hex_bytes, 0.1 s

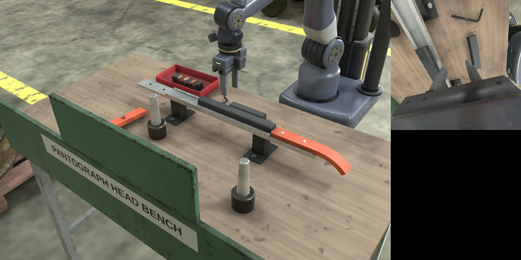R 76 610 1049, 0 100 0, 64 0 77, 47. Base. Camera 744, -3 59 81, 100 5 0

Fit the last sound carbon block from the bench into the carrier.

8048D18BE80080080092B800800800
